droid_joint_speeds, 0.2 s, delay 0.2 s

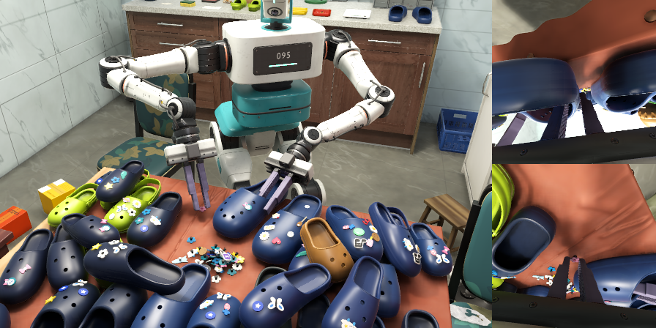R joints 98 76 -103 112 70 -56 38, 544 -364 37, 56 5 -83, -9 100 0, 18. L joints 72 6 -91 78 -160 26 -122, 598 -214 38, 58 -73 -36, 78 62 0, 24. Torso joints 96. Camera 1475 -512 732, -82 24 -52, 28 96 0

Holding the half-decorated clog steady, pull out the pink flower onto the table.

[0.13, -0.01, -0.16, -0.01, 0.01, 0.05, 0.01, 0.76, 0.01, 0.00, 0.00, 0.00, 0.01, 0.00, 0.00, 0.82, -0.003]
